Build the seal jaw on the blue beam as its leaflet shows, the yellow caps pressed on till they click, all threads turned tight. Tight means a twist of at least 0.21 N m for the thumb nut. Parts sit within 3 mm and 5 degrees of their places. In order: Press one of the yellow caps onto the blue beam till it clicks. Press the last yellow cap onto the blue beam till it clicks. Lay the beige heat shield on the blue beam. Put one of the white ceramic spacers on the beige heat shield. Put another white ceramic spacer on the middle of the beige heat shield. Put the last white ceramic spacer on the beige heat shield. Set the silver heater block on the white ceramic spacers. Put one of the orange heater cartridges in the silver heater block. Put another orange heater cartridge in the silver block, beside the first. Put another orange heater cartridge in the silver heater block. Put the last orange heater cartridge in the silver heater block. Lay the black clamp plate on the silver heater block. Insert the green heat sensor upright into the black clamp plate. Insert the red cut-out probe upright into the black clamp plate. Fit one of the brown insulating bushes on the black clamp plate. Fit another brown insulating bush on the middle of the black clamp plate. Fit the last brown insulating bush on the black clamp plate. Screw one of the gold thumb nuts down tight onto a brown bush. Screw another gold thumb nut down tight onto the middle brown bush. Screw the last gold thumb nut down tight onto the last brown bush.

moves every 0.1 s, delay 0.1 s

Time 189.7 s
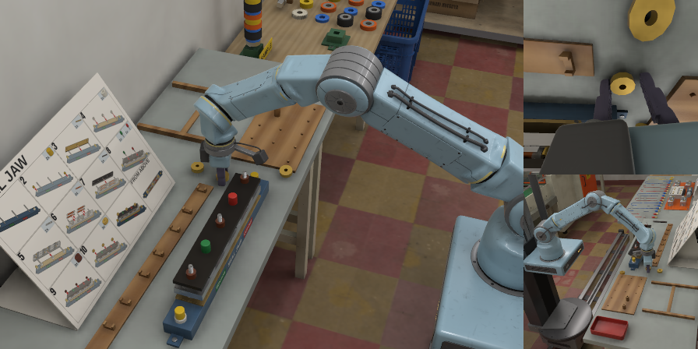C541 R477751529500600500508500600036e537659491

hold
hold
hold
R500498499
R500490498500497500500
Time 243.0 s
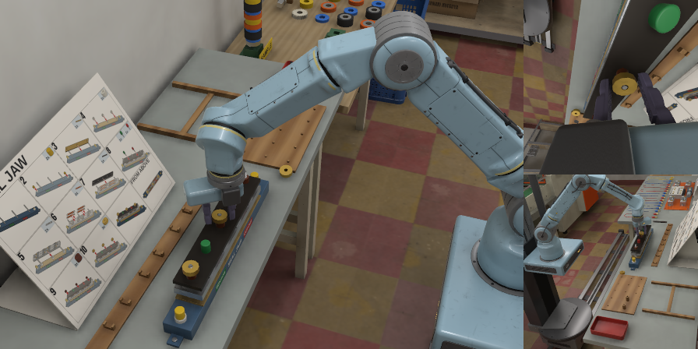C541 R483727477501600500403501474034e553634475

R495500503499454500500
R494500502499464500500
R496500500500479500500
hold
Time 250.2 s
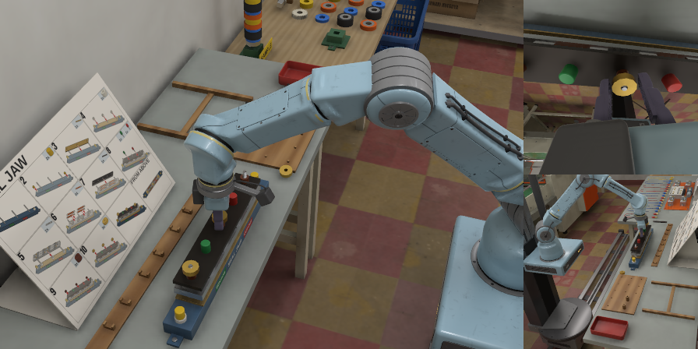C541 R479728472501600500503500600034e549639455

R508500503500445500500e506491519
R507500505500444500500e506492521
R506500507500445500500e505494522
R504500507500444500500e504496522
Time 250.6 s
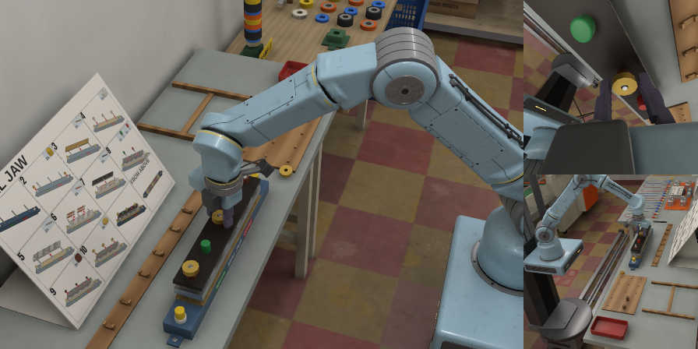C541 R482728473501600500427500569034e552635463

R502500508500445500500e503498522
R501500508499446500500e502500521
R499500507499453500500e500501518
R497500504500463500500e499502514
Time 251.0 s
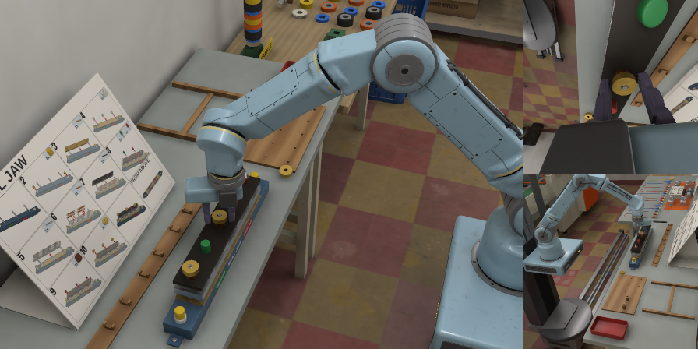C541 R483728476501600500400501492034e553634472

R497500502500480500500
R499500501500494500500
hold
hold
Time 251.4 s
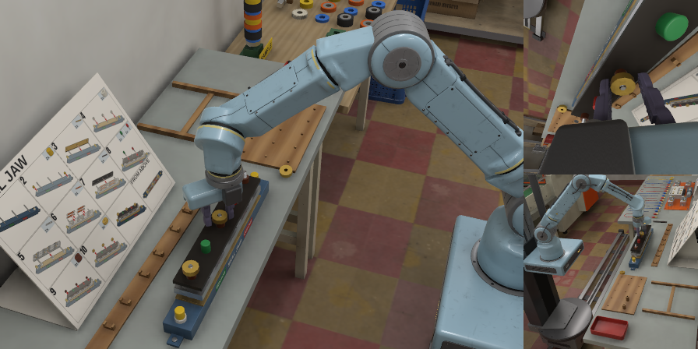C541 R482728478501600500409501458034e553635476

R500500498500516500483
R500500496500533500500
R500500494500545500500
R500500493500552500500
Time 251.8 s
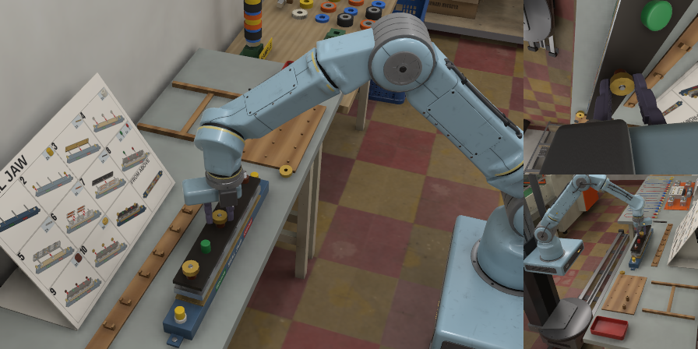C541 R483728477501600500401501489028e552635474

R498500493500557500500
R497500493500557500500
R496500494500556500500e496505475
R495500495500557500500
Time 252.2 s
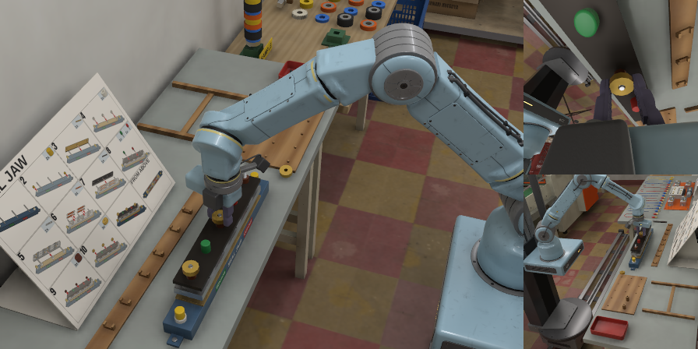C541 R482728474501600500419501559027e552635466

R494500497500557500500
R493500498500557499500
R492500500500558499500
R493500501500557500500
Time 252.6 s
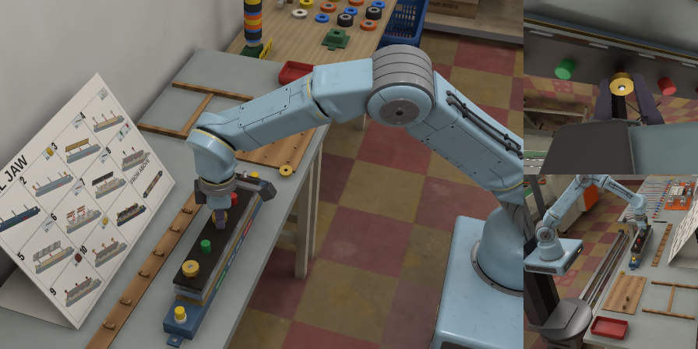C541 R479728473501600500504500600027e550638456

R493500503500556500500e492513479
R494500504501557500500
R495500506501557500500
R496500507500557500500
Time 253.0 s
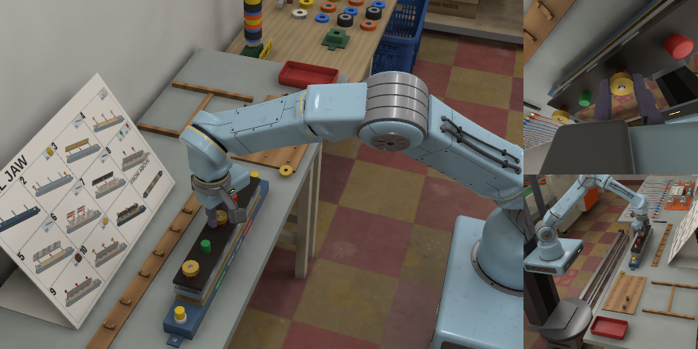C541 R477728473500600500571500570027e547643447

R497500508500558500500
R499500508500557499500
R501500508500556499500e493517484
R502500508500558500500e494518482
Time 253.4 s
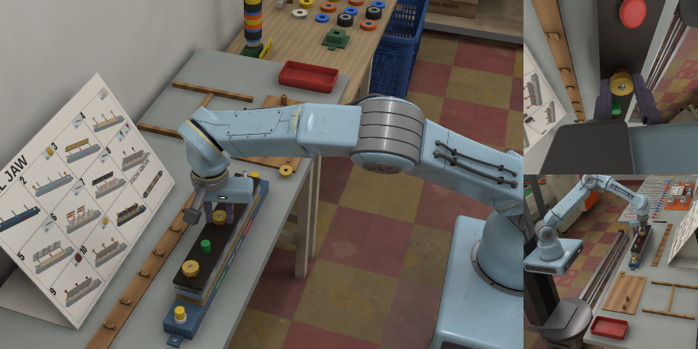C541 R476728476500600500600500492027e544649440

R504500507500557500500e494518483
R505500506500557499500
R506500505500558499500
R507500504500556500500
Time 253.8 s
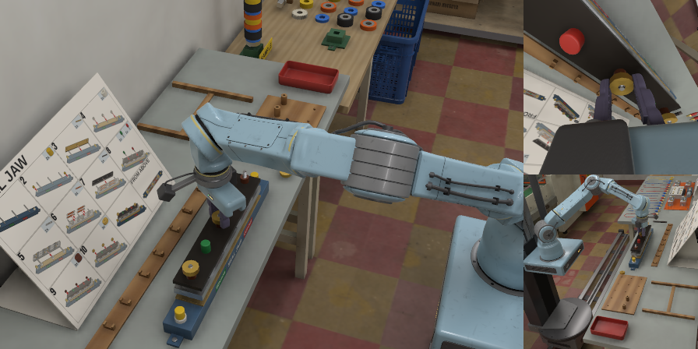C541 R477728479500600500549500413027e542657433

R507500502500548500500
R506500501500538499500
R504500500500523499500
hold
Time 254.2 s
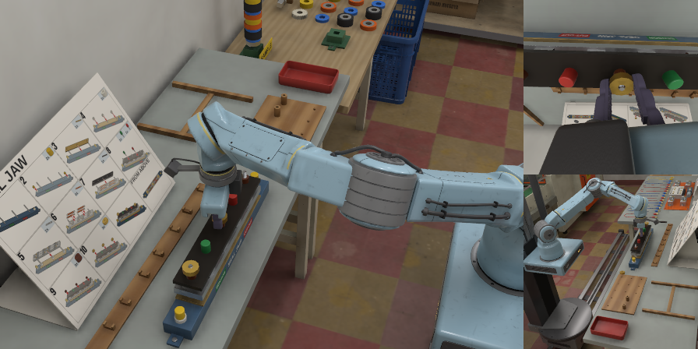C541 R479728479500600500490500401027e541664427

hold
R502500500500507500500
R503500500500514500500
R503500500500517500500
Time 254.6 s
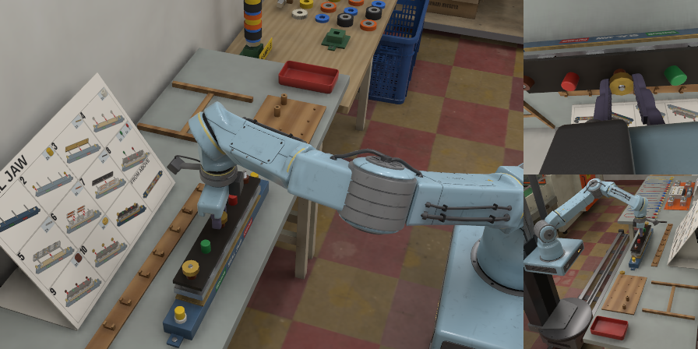C541 R480728479500600500477500403027e541665426

R503500500500516499500e498511494
R502500500500510499500
hold
R501500500500502500500
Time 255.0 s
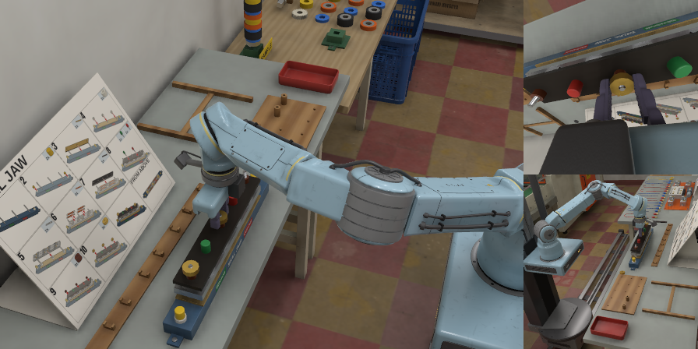C541 R480728479501600500461500408027e540668424

hold
R500500500500502500510
R500500500500501500507
R500500500
hold
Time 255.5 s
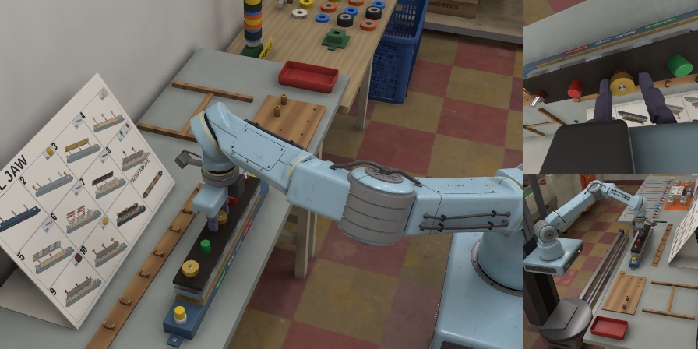C541 R480728479501600500460500409036e540669424

hold
R501498501
R501495502
R501487502500499500500
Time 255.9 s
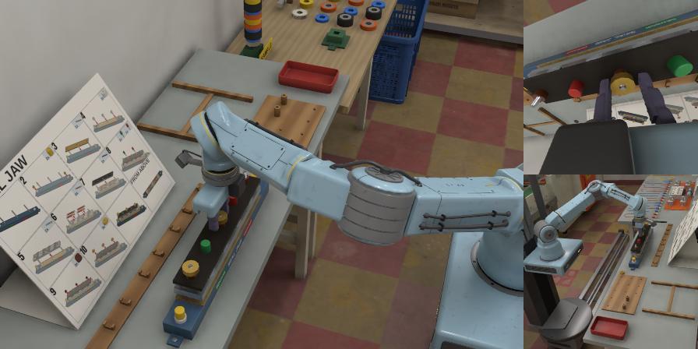C541 R481727479501600500460500409035e540668424

R501480502500496500500
R503479504500485501500
R505483508501473501500
R507490512500463502500
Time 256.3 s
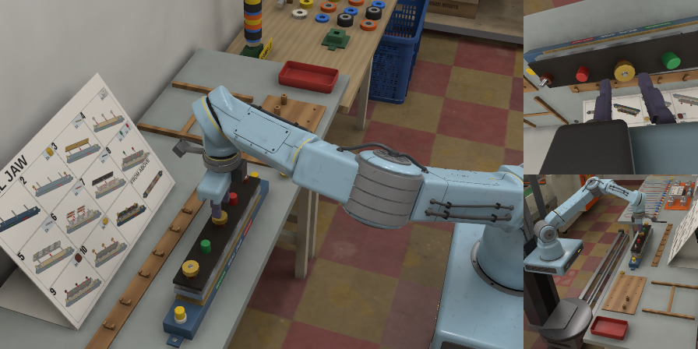C541 R482719481500600500475500403035e542662426

R509497514500456502500
R512501517500453502500
R513502518499453502500
R513503518498454502500
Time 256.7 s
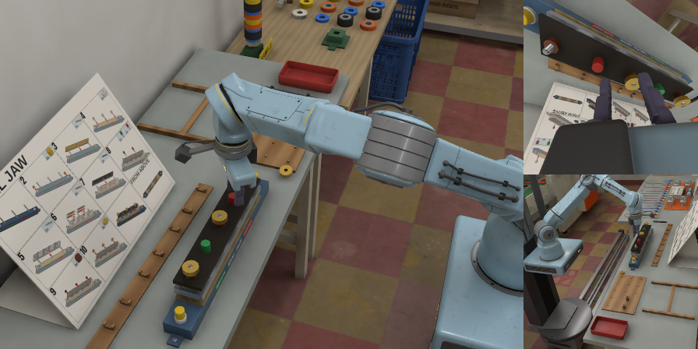C541 R485718487497600499532500405035e546650434

R513504518498453501500
R514505519499452501500e507482531
R514506520498453501500e506486531
R515506519497453501500e505488532
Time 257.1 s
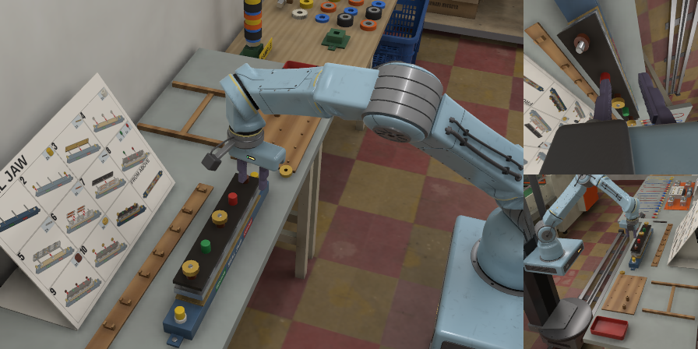C541 R492720496498600494591499458035e550640447

R515506520498453500500e505489532
R515507519498453500500e504492531
R515508520498453499500
R516508521498453499500
